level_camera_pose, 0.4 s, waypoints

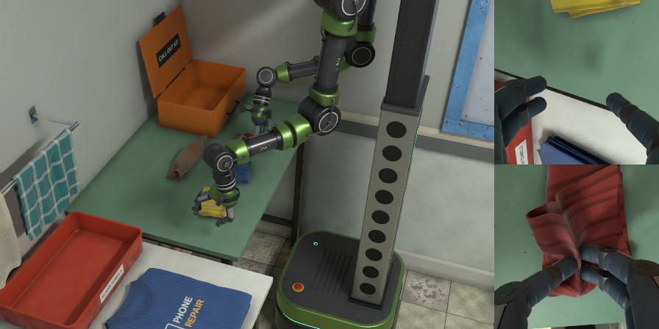R 58 1366 1964, 1 100 1, 34 -1 94, 0, tips 0 -7 143, 12 10 145, -12 9 145. L -107 1308 1460, -43 89 16, 84 46 -30, 59, tips 0 38 145, 12 -37 147, -12 -38 147. Base. Camera 1401, 1 60 80, 100 -1 0
R515842741501600501534499594000t500500500i500500500m500500500 L473827615457589516584546470059t500500500i500500500m500500500 B500500500

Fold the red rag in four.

R515838741501600501534499594001t500508497i500492497m500492497 L473827615458589515584545469059m500499500 B500501500
